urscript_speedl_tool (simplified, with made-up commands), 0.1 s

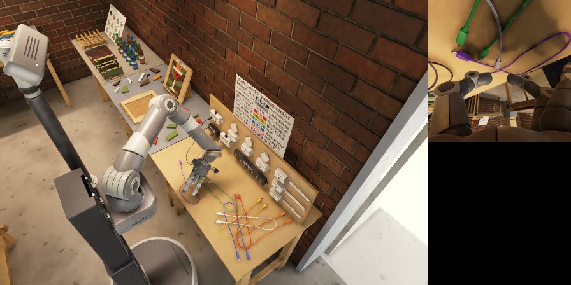R -129 1387 970, -46 89 -1, -16 -9 -98, 27, tips 0 -26 158, 30 125 157, 0 24 160, -30 124 157. Base. Camera 2280, 0 74 67, 100 0 0

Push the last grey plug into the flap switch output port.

speedl(in_tool([0.006, 0.001, 0.044, 0.20, -0.02, 0.19]), a=5)
rq_move(210)
set_thumb([0.000, 0.000, 0.000])
set_index([0.000, 0.000, 0.000])
set_middle([0.000, 0.000, 0.000])
set_ring([0.000, 0.000, 0.000])
set_base([0.000, 0.000, 0.00])
